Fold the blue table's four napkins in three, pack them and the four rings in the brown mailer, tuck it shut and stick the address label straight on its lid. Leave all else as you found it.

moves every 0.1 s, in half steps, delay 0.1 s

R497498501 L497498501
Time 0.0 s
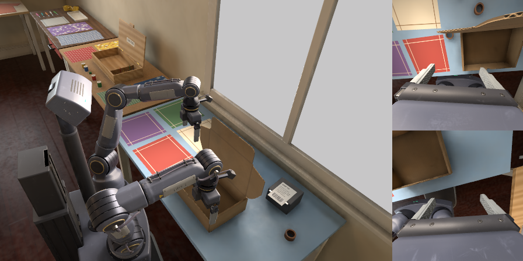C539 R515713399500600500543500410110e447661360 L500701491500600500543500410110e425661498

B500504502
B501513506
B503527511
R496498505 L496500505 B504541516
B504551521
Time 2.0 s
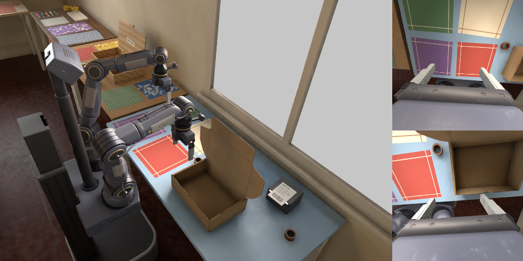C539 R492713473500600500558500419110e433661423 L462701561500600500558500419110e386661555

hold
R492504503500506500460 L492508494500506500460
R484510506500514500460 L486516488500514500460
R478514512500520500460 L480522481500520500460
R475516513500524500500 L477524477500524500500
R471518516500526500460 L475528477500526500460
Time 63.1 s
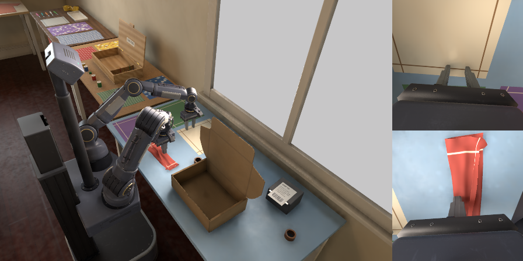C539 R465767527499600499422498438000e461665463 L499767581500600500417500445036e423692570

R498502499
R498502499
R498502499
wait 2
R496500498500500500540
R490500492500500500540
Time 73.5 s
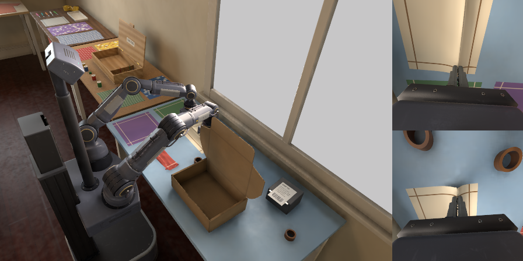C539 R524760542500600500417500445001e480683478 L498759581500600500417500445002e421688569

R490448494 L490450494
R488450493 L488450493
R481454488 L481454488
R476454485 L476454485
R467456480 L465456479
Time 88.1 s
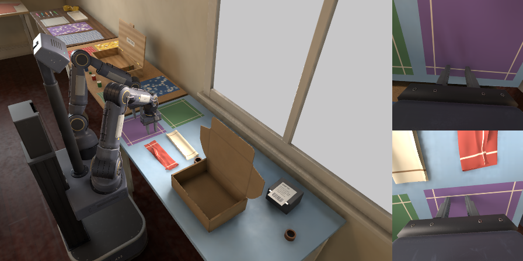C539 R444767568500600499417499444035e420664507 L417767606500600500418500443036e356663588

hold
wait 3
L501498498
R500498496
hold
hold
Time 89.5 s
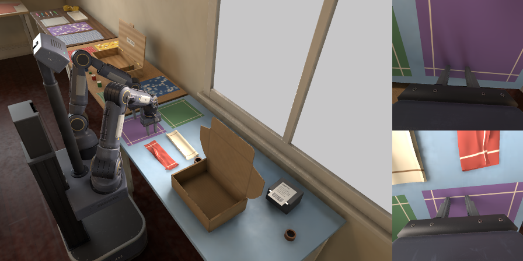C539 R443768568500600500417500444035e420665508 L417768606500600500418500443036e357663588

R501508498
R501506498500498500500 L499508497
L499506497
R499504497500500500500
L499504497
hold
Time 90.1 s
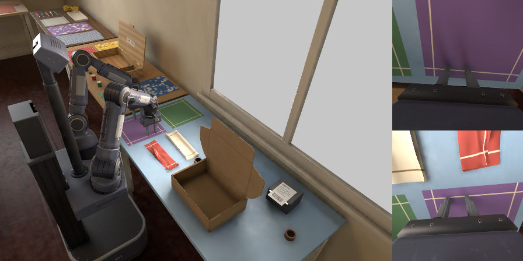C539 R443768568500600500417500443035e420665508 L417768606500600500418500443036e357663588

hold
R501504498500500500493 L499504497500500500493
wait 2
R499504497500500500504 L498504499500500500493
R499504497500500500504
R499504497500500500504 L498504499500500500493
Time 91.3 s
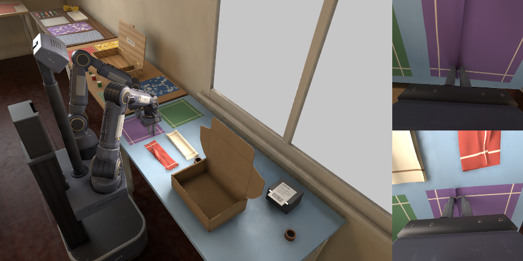C539 R444768568500600500418500443016e420665508 L418768606500600500418500443010e357663588

L498506499500500500497
R499504497500500500497
L496504498
R499504497500500500497
hold
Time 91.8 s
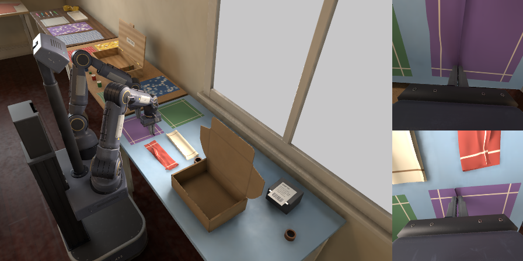C539 R444768568500600500418500443004e420665508 L418768606500600500418500443002e357663588

L498504499499500502504
hold
hold
R499504497498500499504
hold
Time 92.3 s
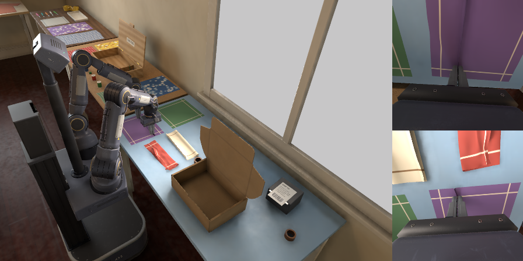C539 R444768568500600501418500443001e420665508 L418768606500600500418500443002e357663589

hold
hold
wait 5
R501494498 L498494499
R501482498 L498484499
R501468498 L501470498
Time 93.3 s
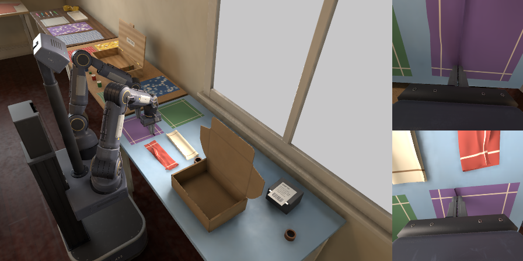C539 R444768568500600500418500443001e420665508 L417768606500600500418499443002e357663589

R501458498 L501460498
R502454501 L502454501
R504454502 L502452501
R504452502 L504450500
R504452502 L503452499
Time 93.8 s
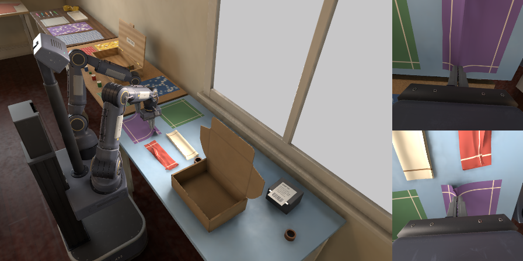C539 R444757568500600500418500443001e419663504 L418757607500600500418500443002e352662587

R504454502 L502456501
R504456502 L504454502
R504454502 L506454502
R506452500 L506452502
R507450503 L507450503
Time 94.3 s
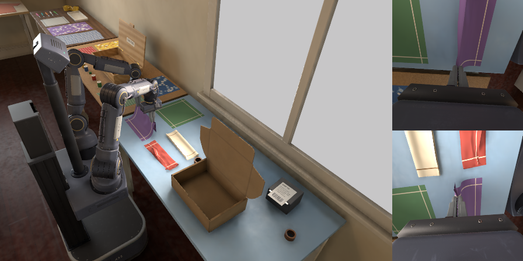C539 R445745569500600500418500443001e419661500 L419745608500600500418500443002e349661585

R507450503 L507448503
R507452503 L507450503
R507452503 L507454505
R507458503 L507460503
R506464502 L506464502
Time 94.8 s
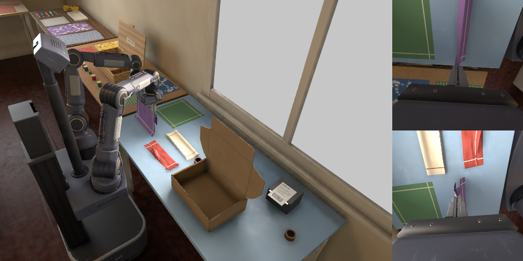C539 R448733570500600500418500443001e419661499 L421733609500600500418499443002e348661584

R504472502 L504472502
R502478501 L502478501
hold
R501496498
L499498497
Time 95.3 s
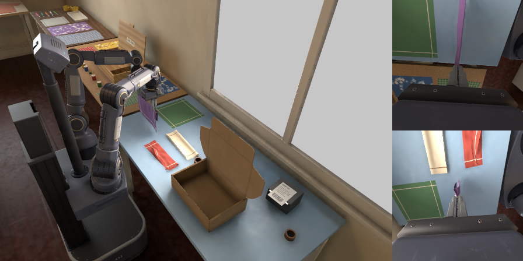C539 R448727571500600500418500443001e419661499 L422728609500600500418499443002e349661584

hold
hold
hold
hold
hold
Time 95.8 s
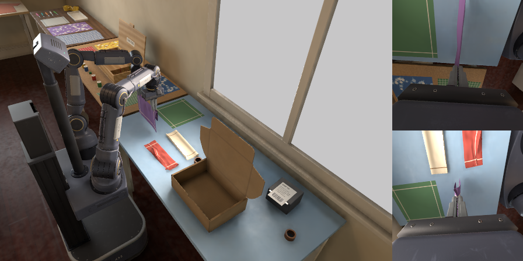C539 R449727571500600500418500443001e419661499 L422728609500600500418499443002e349661584

hold
R495504496 L495506496
R492512492 L492512494
R487518490 L488516493
R485520489 L487518490
R482520486 L482520486
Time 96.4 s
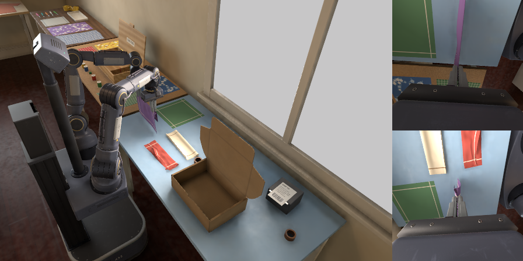C539 R447730570500600500417500444001e418660497 L421730608500600500418499443002e347660584

R480518485 L480520485
R475518483 L475518483
R474518480 L474518480
R474518480 L474518480
R475520481 L477520482
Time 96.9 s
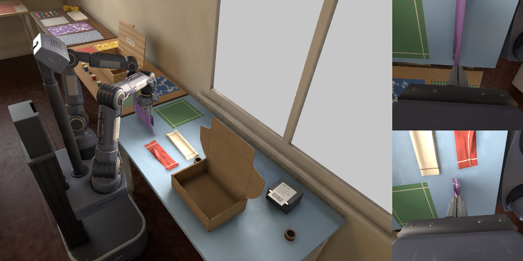C539 R442735567500600500418500443001e417659494 L416735605500600500418500443002e343660583

R478522484 L478522484
R478524484 L478524484
R478526484 L478524484
R479526483 L478524484
R480526485 L480524485
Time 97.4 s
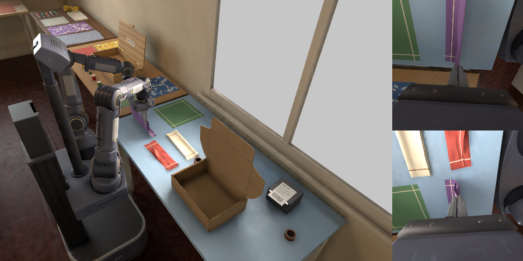C539 R436741563500600500418500443001e416658491 L410741601500600500418500443002e338660581

R480524485 L480526485
R483522489 L481522488
R485518489 L485518489
R489514491 L489514491
R492510492 L492510492
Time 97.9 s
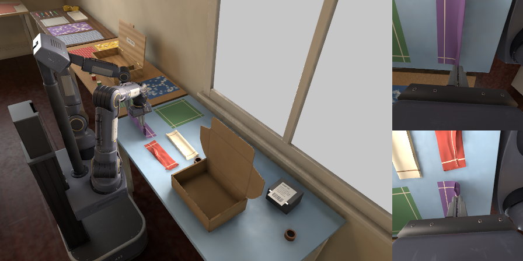C539 R432747560500600500418500443001e415658490 L406747598500600500418500443002e335660581

L495506496
R497502497
hold
hold
hold
R501504498498500504500 L499504497499500502500
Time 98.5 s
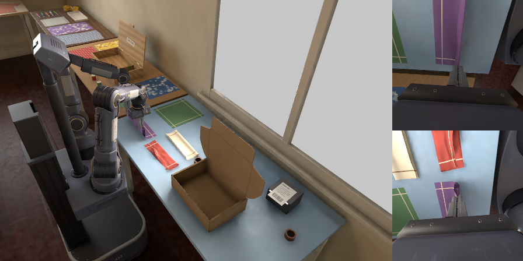C539 R431749559500600500418500443001e414658490 L405749597500600500418499443002e335660580

R499510497497500507500 L499510497497500507500
R500516500494500510500 L500514500494500510500
R500516500493500512500 L500516500491500511500
R504516502489500515500 L502516501490500513500
R506514502489500517500 L508514501489500517500
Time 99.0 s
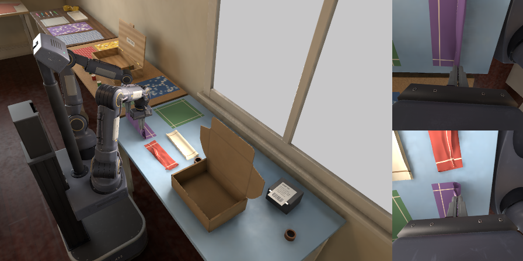C539 R431752559492600495418491444001e416659494 L405753598492600494418491444002e340660582

R511514505488500519500 L511512505488500519500
R513514505489500517500 L512514507489500517500
R514514508489500517500 L513514510489500517500
R514514508489500517500 L514514508489500515500
R516514509489500515500 L516514509491500516500
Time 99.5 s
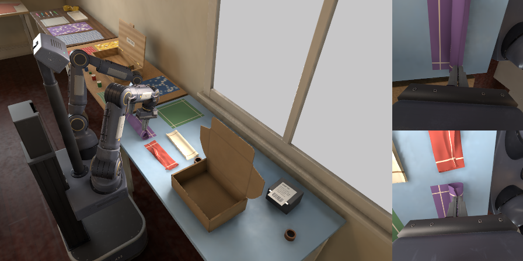C539 R434756561477596484421472446001e422663504 L408756600477596484421472446002e354662588

R516514509491500516500 L516514509491500516500
R516516509491500516500 L515514511489500515500
R516516509491500516500 L515514511490500513500
R514514508490500513500 L516512509492500514500
R514512508490500513500 L516512509492500514500
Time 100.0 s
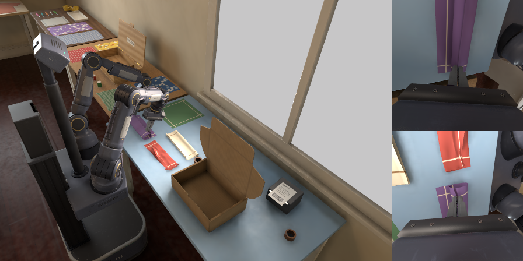C539 R438760564464590476426457449001e429670514 L412760603465590476425457449002e367668593

R516510509490500513500 L516512509489500515500
R515510511490500513500 L515512511490500513500
R515512511490500513500 L516512509492500514500
R514512508492500514500 L514510508492500514500
R515510506492500514500 L512510507492500514500
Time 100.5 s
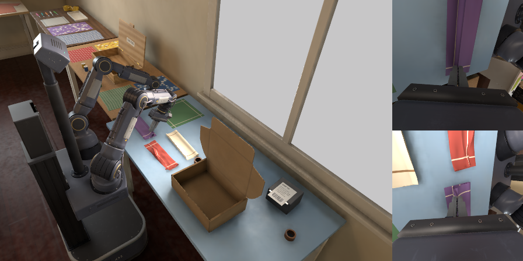C539 R443764567453582467433443454001e437681524 L417764606452582468433442454002e381677598

R513508505493500512500 L510508506492500510500e538528507
R508506506494500508500 L509506504494500508500e531524504
R505504504496500505500 L507504503496500505500
L502502501498500504500
R501500498499500502500
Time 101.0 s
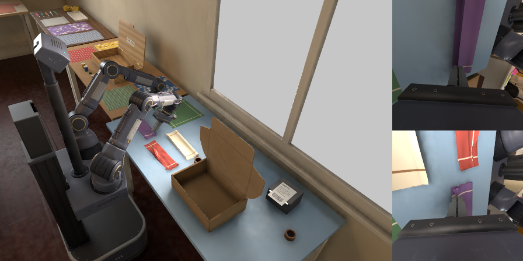C539 R445765569447577464437436457001e440687528 L419766607447577464437436457002e387682600

L499498497
hold
hold
R500494500500500500518 L502494501500500500518
R504490502 L504492502
R506488502 L506488502
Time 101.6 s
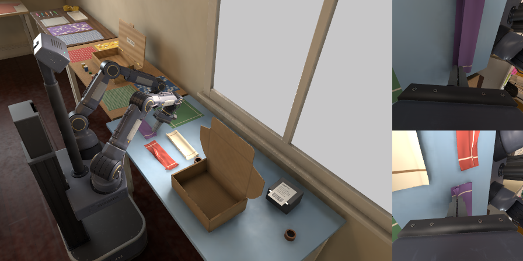C539 R445765569447576463437435457001e441688528 L419765607447577464437436457002e388682600

R507488503 L507486503
R507488503 L509486504
R508486506501500498500 L509486504
R508486506502500496500 L508486506502500496500
R510486506504500495500 L510486506504500495500
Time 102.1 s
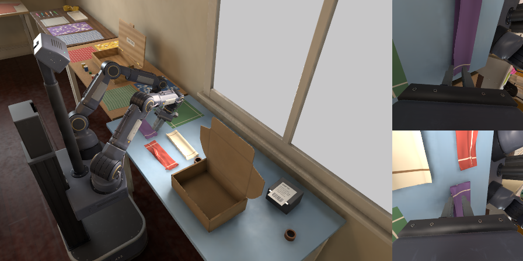C539 R447762570447577464437436457019e441688529 L421762609447577464437436457020e388683600

R512484507505500493500 L512486507505500493500
R514484508506500492500 L514484508506500492500
R514486508506500490500 L512484507506500490500
R513486505509500489500 L512486507509500489500
R511488505508500490500 L511488505508500490500
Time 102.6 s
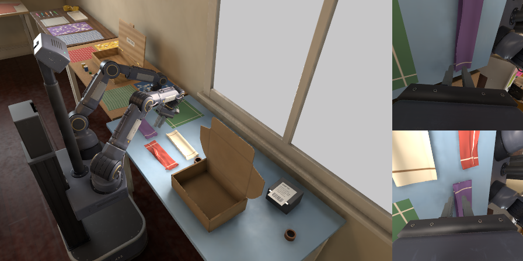C539 R451759573452581467433442454019e440687528 L425759611452581467433442454020e387681599

R511490505506500490500 L511488505506500490500
R508492506506500492500 L508492506506500492500
R505492504 L505494504
R502496501501500498500
R501498498501500498500 L501498498501500498500
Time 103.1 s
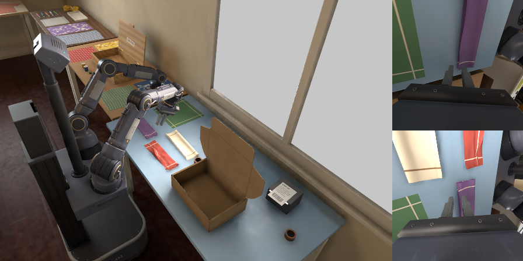C539 R453756574458586472429449451019e439684526 L427757613458586472429449451020e385679598

hold
hold
R510502506504500495516 L510500506504500495516
R523504518506500490500 L522502516506500490500
R537506526511498485500 L531504524511498485500
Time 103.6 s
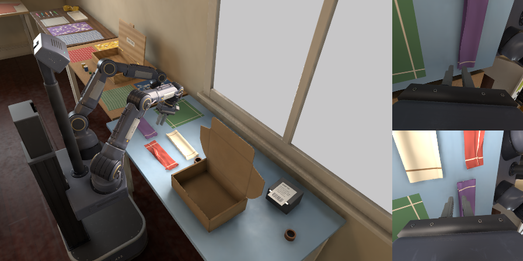C539 R454756575460587473428451450019e439684526 L428757613460587473428451450020e385679598

R543506531512498481500 L537506531514498482500
R548506535516498478500 L544506534516498478500
R549506538516498477500 L546506535516498477500
R551508539516496477500 L547508537516496477500
R551508539516496478500 L547508537516498478500
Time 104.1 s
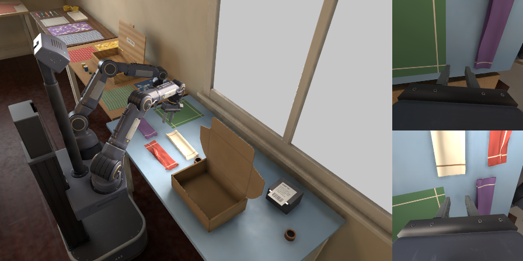C539 R465758584475595482422470445035e439687529 L438758622475595483422470445036e385680598

R548508535515498480500 L546508535515498480500
R547508533514500482500 L543508531512498481500
R542512529511500483500 L539512527511500485500
R535518525510500487500 L533516525510500487500
R531524524509500489500 L532522522509500489500
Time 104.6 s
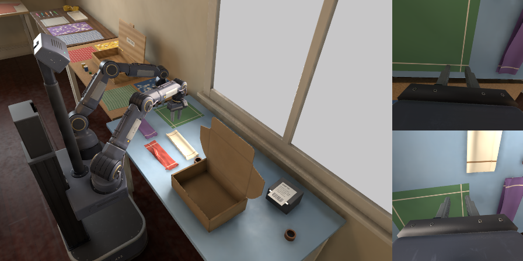C539 R478761593492599494420490441035e440691532 L450761631492599494420489441036e387682599

R531524519508500490500 L530524521506500490500
R526522515506500492500 L525524517506500492500
R519518512504500495500 L519518512505500493500
R508508506 L508508506
R502502501501500498500
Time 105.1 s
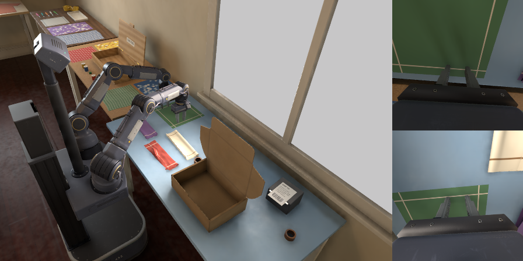C539 R485767598499600499420499441035e442696534 L457767636500600500420499441036e390685601

hold
hold
R499500497
R499504497 L499504497
R499510497 L499510497
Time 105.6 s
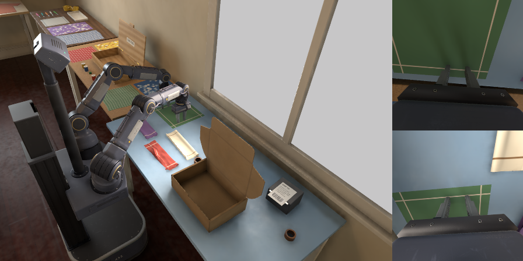C539 R485767599500600500420500441035e442696534 L457768636500600500420500441036e391686601

R499510497 L499512497
R499512497 L499512497
hold
R499510497 L499510497
R499508497 L499508497
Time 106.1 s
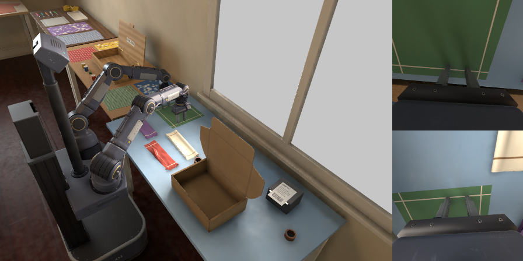C539 R485768599500600500420500441035e442696535 L457768636500600500420500441036e391686601

L499506497
hold
R499506497
hold
hold
R499506497500500500493 L499506497500500500493
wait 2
R499506497500500500504 L499504497500500500504
R499506497500500500493 L499504497500500500504
L501504498500500500504
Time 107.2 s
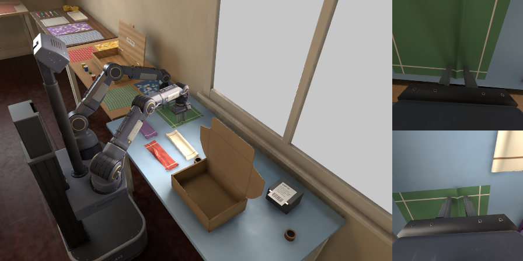C539 R485768599500600500420500441029e442696535 L457768636500600500420500441029e391686601

R499504497
R499504497500500500504 L499506497
R501506498500500500504
R501506498500500500504 L498506499500500500504
R499506497500500500504 L498504499
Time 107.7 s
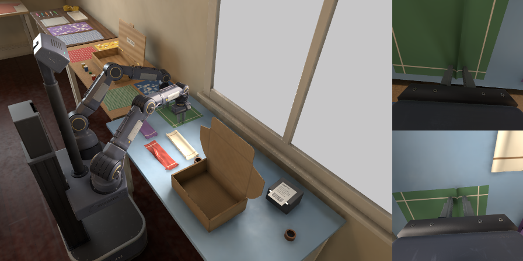C539 R485768599500600500420500441023e442696534 L457768636500600500420500441024e391686601

L498506499500500500504
hold
R501504498500500500493 L499506497500500500504
hold
R501506498 L499504497500500500504
